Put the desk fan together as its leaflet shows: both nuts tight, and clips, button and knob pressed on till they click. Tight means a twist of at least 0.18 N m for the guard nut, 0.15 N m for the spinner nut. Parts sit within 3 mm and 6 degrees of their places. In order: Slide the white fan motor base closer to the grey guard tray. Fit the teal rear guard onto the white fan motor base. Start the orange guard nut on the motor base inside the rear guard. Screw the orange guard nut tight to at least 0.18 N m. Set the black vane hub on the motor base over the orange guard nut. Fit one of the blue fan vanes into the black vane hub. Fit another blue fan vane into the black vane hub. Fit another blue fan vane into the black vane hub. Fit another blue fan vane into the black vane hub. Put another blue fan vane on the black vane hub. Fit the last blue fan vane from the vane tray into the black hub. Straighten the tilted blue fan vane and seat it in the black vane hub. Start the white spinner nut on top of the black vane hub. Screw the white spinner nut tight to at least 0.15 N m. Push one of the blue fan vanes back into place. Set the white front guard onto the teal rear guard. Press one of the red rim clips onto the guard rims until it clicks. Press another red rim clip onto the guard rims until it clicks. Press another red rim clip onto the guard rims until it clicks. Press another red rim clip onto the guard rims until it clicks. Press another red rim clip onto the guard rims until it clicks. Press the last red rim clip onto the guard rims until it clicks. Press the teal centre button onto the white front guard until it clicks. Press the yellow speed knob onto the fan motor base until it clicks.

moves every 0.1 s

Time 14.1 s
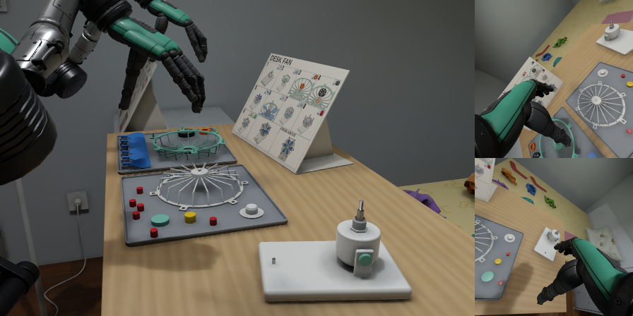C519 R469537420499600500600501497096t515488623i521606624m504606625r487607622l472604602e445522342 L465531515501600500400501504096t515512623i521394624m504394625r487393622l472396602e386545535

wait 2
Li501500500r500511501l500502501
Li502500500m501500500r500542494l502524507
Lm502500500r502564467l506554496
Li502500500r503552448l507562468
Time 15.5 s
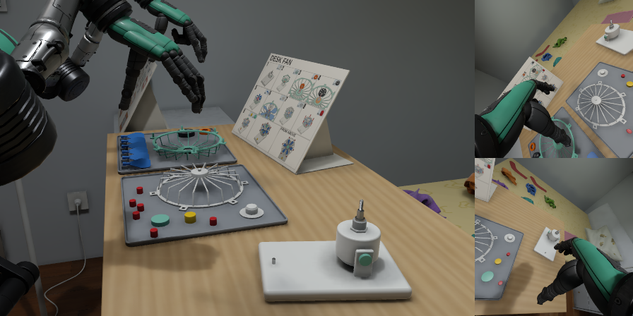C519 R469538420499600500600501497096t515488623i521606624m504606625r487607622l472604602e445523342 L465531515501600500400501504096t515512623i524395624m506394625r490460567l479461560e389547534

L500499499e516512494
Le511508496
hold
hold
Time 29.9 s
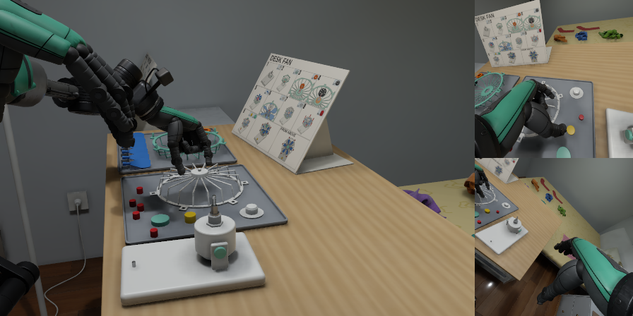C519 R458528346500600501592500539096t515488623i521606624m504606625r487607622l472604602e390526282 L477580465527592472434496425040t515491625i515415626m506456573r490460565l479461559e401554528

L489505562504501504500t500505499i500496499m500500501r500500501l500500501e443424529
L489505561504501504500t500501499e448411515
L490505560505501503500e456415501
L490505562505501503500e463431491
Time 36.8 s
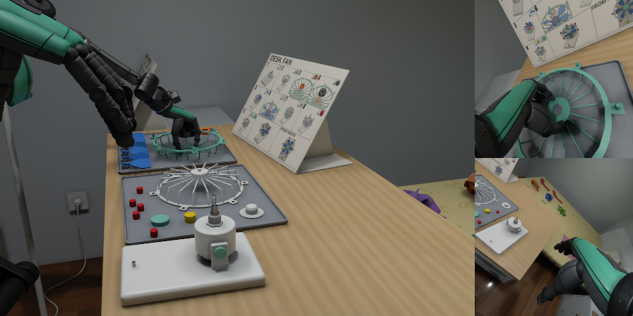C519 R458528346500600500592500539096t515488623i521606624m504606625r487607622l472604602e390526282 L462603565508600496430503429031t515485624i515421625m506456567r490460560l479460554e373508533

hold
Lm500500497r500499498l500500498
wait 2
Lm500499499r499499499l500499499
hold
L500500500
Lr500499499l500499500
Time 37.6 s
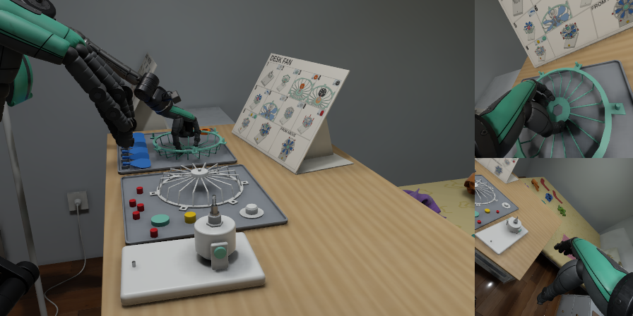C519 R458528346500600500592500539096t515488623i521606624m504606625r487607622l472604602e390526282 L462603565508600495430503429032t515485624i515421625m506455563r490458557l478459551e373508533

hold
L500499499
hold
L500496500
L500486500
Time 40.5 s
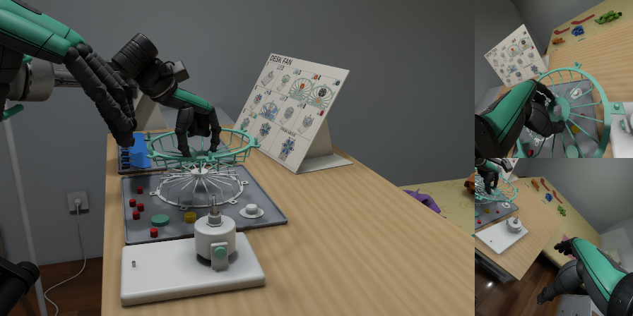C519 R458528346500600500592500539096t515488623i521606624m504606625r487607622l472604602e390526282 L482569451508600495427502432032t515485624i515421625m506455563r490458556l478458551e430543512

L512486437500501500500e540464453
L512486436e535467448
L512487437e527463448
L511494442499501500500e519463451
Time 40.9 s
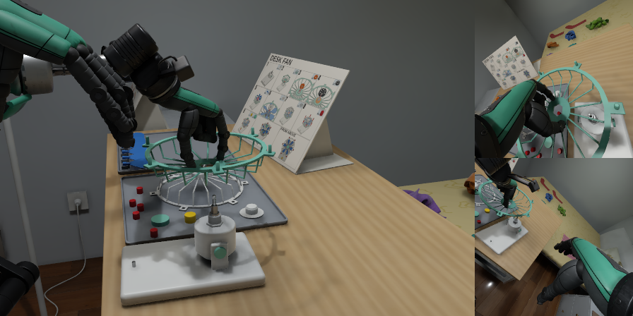C519 R458528346500600500592500539096t515488623i521606624m504606625r487607622l472604602e390526282 L487563425507600496427503432032t515485624i515421625m506455563r490458556l478458551e444528491

L509502451e511468458
L505512471499501500500e505481474
L502516490e500489492
L500513501e499496501
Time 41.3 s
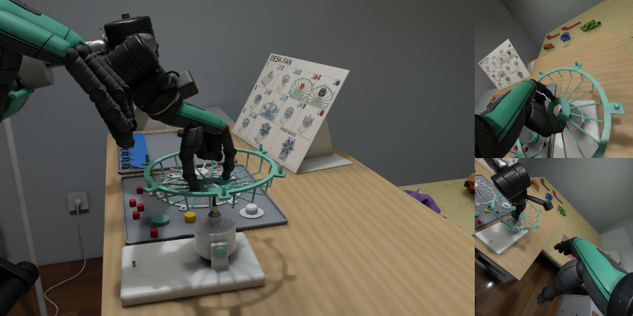C519 R458528346500600500592500539096t515488623i521606624m504606625r487607622l472604602e390526282 L490567411507600496426502433032t515485624i515421625m506455563r490458556l478458551e447518479

hold
hold
L500499499
L500501499
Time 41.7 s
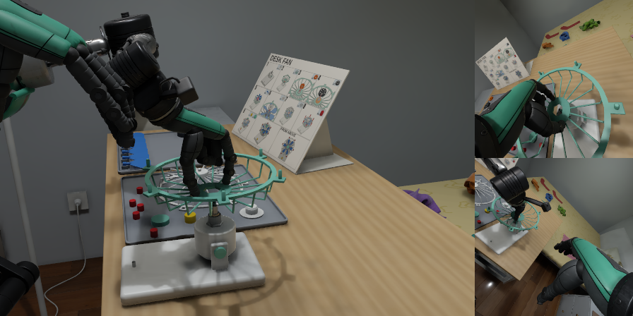C519 R458528346500600500592500539096t515488623i521606624m504606625r487607622l472604602e390526282 L490568412507600495426502433032t515485624i515421625m506455563r490458556l478458551e447518479

L501508500501500501500e500497498
L502515501502500502500e500494495
L502520500502500501500e501499495
L501521500e502506496
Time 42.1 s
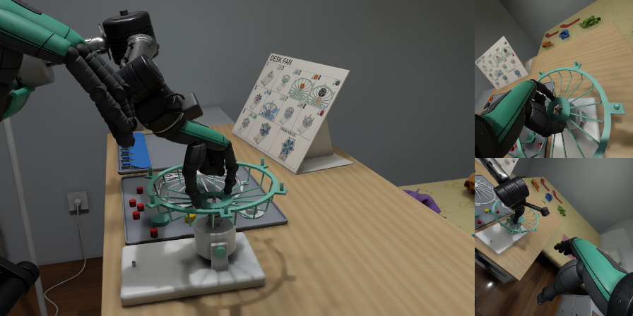C519 R458528346500600500592500539096t515488623i521606624m504606625r487607622l472604602e390526282 L490574412506600497426502433032t515485624i515421625m506455563r490458556l478458551e447517477

L500514500
hold
hold
L499499500
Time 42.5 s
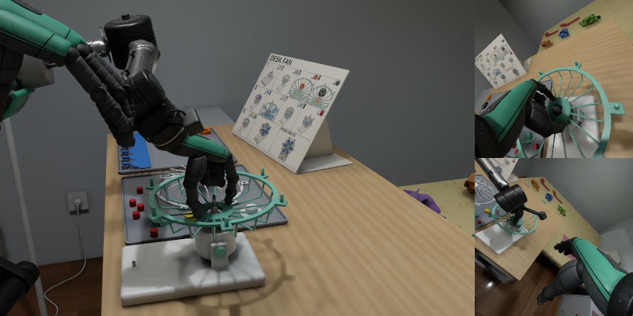C519 R458528346500600500592500539096t515488623i521606624m504606625r487607622l472604602e390526282 L491578412506600497426502433032t515485624i515421625m506455563r490458556l478458551e447519477

L499500501
hold
L500501502500500501500
L500503502
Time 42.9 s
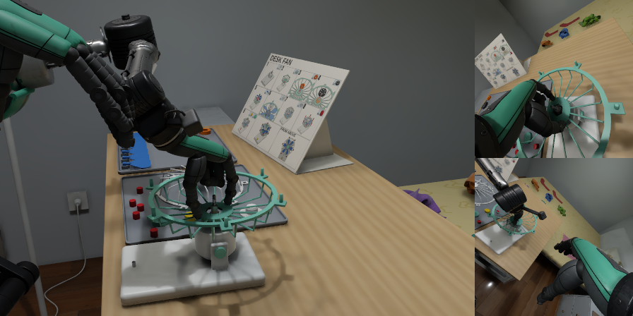C519 R458528346500600500592500539096t515488623i521606624m504606625r487607622l472604602e390526282 L490578412505600497426502433032t515485624i515421625m506455563r490458556l478458551e447519477

L500504501
L499505501
L499505500
L500505500
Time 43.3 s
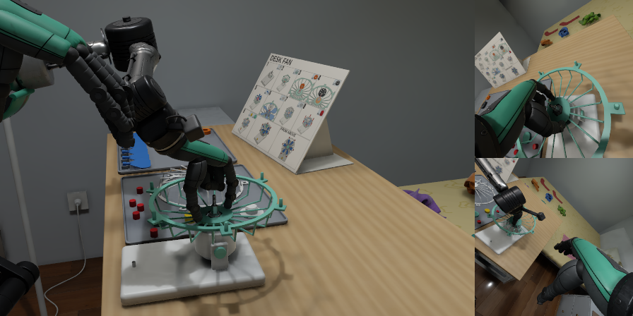C519 R458528346500600500592500539096t515488623i521606624m504606625r487607622l472604602e390526282 L490580412505600497426502433032t515485624i515421625m506455563r490458556l478458551e447520478

L500505500
L500504500
L499503500
L499502500
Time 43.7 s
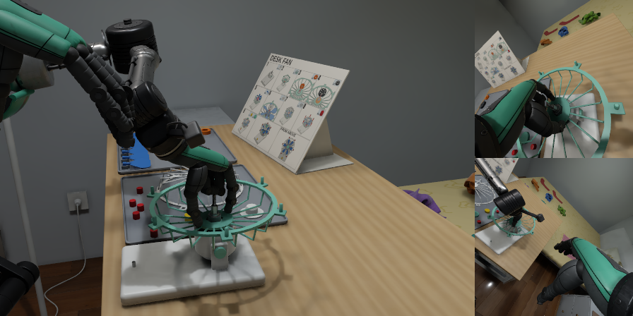C519 R458528346500600500592500539096t515488623i521606624m504606625r487607622l472604602e390526282 L490582412505600497426502433032t515485624i515421625m506455563r490458556l478458551e447521477

hold
L500501500
L500502500
L500499500
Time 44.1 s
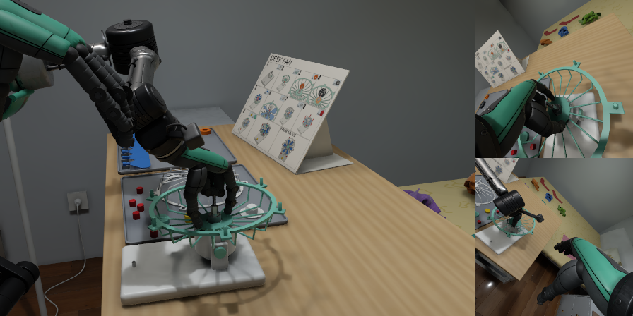C519 R458528346500600500592500539096t515488623i521606624m504606625r487607622l472604602e390526282 L490583412505600497426502433032t516485624i516421625m506455563r490458556l478458551e447521477

hold
hold
hold
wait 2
L500498500
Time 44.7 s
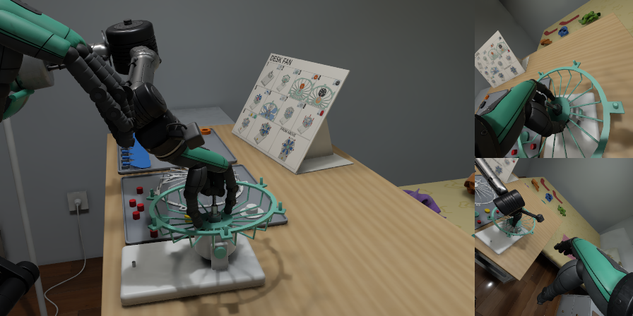C519 R458528346500600500592500539096t515488623i521606624m504606625r487607622l472604602e390526282 L490582412505600497426502433031t516485624i516421625m506455563r490458556l478458551e447521477

L500496501
hold
L499498500
hold
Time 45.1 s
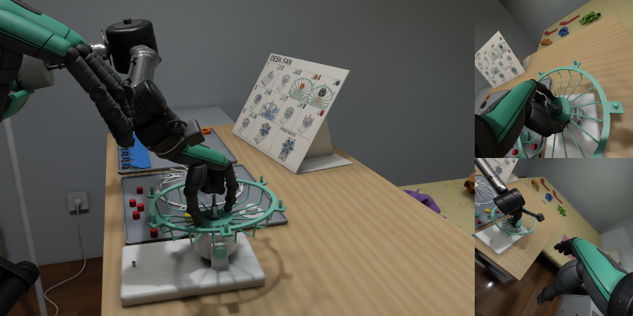C519 R458528346500600500592500539096t515488623i521606624m504606625r487607622l472604602e390526282 L490581412505600497426502433031t516485624i516421625m506455563r490458556l478458551e447521478

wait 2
L500500500500499500500
L501501499
L500502499
L500502500
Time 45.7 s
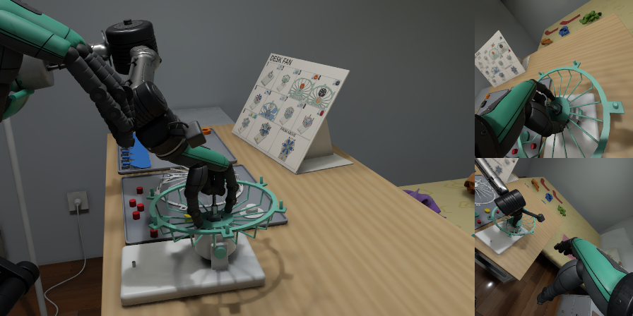C519 R458528346500600500592500539096t515488623i521606624m504606625r487607622l472604602e390526282 L490582412505600497427502432031t516485624i516421625m506455563r490458556l478458551e448521477

hold
L500501500
L500501500
L500501500
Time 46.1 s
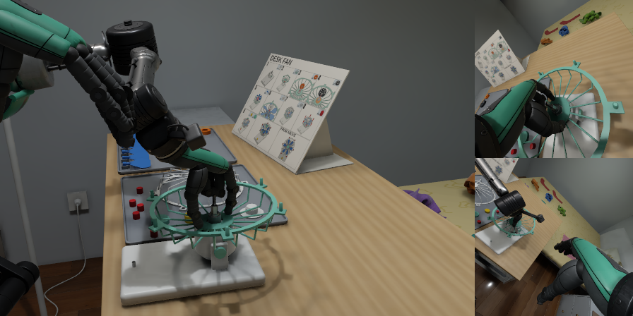C519 R458528346500600500592500539096t515488623i521606624m504606625r487607622l472604602e390526282 L490583412505600497427502432031t516485624i516421625m506455563r490458556l478458551e448522477

L500501500
L499501500
L499501500
L499501500
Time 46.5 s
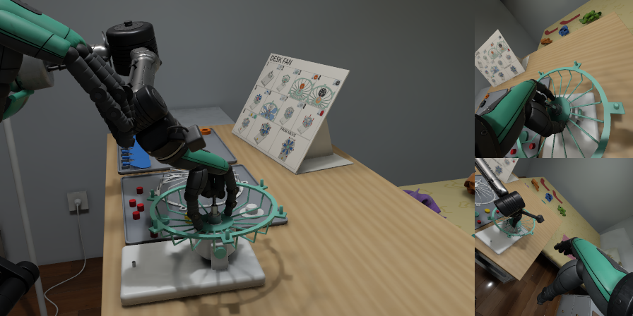C519 R458528346500600500592500539096t515488623i521606624m504606625r487607622l472604602e390526282 L490583412505600497427502432031t516485624i516421625m506455563r490458556l478458551e448522477

L500501500
L500499500
hold
hold
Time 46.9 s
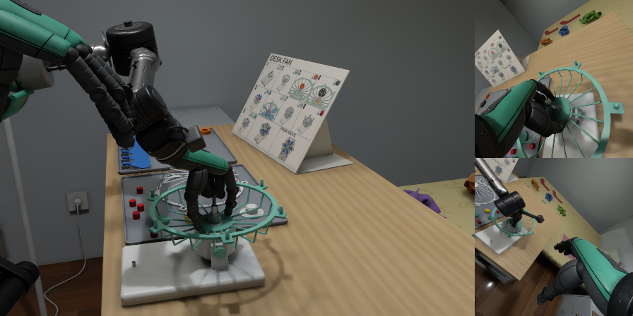C519 R458528346500600500592500539096t515488623i521606624m504606625r487607622l472604602e390526282 L490583412505600497427502432031t516484624i515421625m506455563r490458556l478458551e448522477

hold
hold
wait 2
L499500500
L499501500
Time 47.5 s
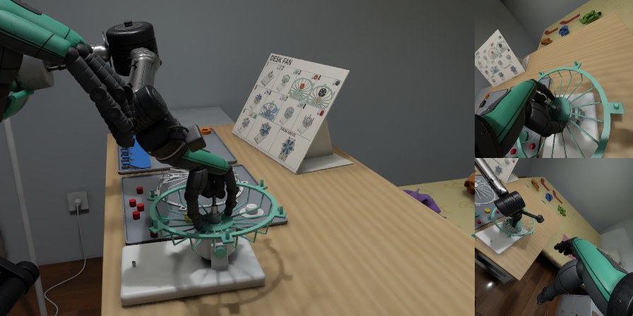C519 R458528346500600500592500539096t515488623i521606624m504606625r487607622l472604602e390526282 L490583412505600497427502432031t516484624i515421625m506455563r490458556l478458551e448522477

hold
L499502501
L499502501500501500500
L500499500500500500500
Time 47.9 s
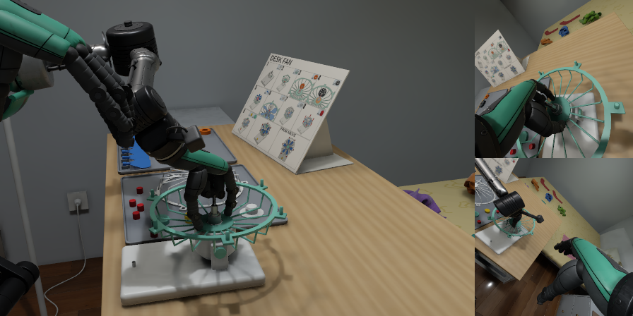C519 R458528346500600500592500539096t515488623i521606624m504606625r487607622l472604602e390526282 L490583412505600497426502432031t516484624i516421625m506455563r490458556l478458551e448522477

hold
hold
hold
hold
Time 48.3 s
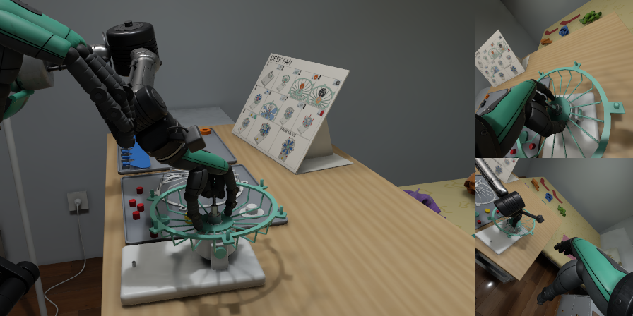C519 R458528346500600500592500539096t515488623i521606624m504606625r487607622l472604602e390526282 L490583412505600497427502432031t516484624i515421625m506455563r490458556l478458551e448522477

hold
Lt500490499
L500500500t499492499i500508499m500500501r500500501
Lt500499500i500502500m500501505r500501504l501502503
Lt500505500i500496500m500501509r500503505l501501505
